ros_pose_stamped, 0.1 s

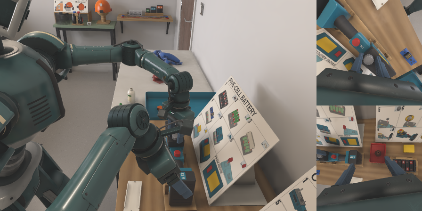R 472 -201 1077, 52 14 -84, 26 -97 0, 88. L 504 72 982, 0 1 -100, -58 81 0, 36. Base. Camera 390 -604 1511, 6 86 -51, 100 -5 4
right_pose: {position: {x: 0.4721, y: -0.2006, z: 1.0773}, orientation: {x: -0.952, y: -0.125, z: -0.277, w: 0.035}}
right_gripper: {position: 0.0876}
left_pose: {position: {x: 0.5036, y: 0.0725, z: 0.9820}, orientation: {x: -0.306, y: 0.952, z: 0.003, w: 0.001}}
left_gripper: {position: 0.0357}
base: {forward: 0.0000, left: 0.0000, turn_left: 0.000}

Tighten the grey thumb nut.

right_pose: {position: {x: 0.4727, y: -0.2001, z: 1.0774}, orientation: {x: -0.952, y: -0.125, z: -0.277, w: 0.034}}
left_pose: {position: {x: 0.5047, y: 0.0732, z: 0.9810}, orientation: {x: -0.537, y: 0.843, z: 0.002, w: 0.000}}
base: {forward: 0.0001, left: 0.0000, turn_left: 0.000}
